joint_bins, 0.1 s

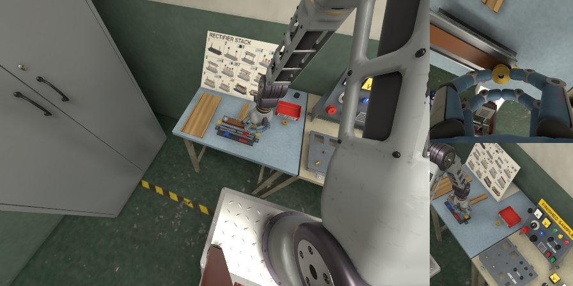R joints -20 42 123 1 16 82, 619 155 916, 0 0 -100, 46 -89 0, 23, tips 18 -20 131, 18 19 131, -18 6 127, -18 -7 127. Torso joints 548. Camera 186 210 1502, 46 15 -88, 31 -95 0

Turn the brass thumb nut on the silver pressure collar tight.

127 128 127 128 128 172 16 128 128 128 128 128 128 128 128 128 128 128 128 128
